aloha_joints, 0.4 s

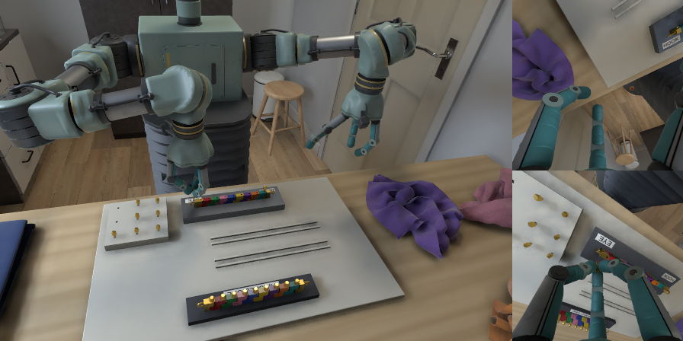R joints 92 22 -80 110 -128 125 136, 431 -51 96, 0 0 -100, 1 100 0, 5, tips 0 -10 146, 9 5 146, -9 5 146. L joints 115 62 -98 111 -116 123 -83, 427 335 162, 0 0 -100, -1 -100 0, 86, tips 0 111 126, 18 -10 146, -18 -10 147. Torso joints 243. Base. Camera 987 -84 584, -75 24 -62, 26 96 6
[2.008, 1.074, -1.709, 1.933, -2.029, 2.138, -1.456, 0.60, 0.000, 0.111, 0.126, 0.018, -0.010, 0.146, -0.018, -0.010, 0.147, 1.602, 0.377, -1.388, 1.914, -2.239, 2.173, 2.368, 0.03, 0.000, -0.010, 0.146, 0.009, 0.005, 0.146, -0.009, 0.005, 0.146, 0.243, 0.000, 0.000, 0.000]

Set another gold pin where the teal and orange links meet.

[2.008, 1.074, -1.708, 1.934, -2.028, 2.138, -1.454, 0.61, 0.000, 0.113, 0.125, 0.019, -0.010, 0.147, -0.019, -0.010, 0.147, 1.611, 0.062, -1.405, 1.673, -2.272, 2.158, 2.448, 0.00, 0.000, -0.005, 0.143, 0.002, 0.001, 0.142, -0.001, 0.001, 0.142, 0.243, 0.000, 0.000, 0.000]
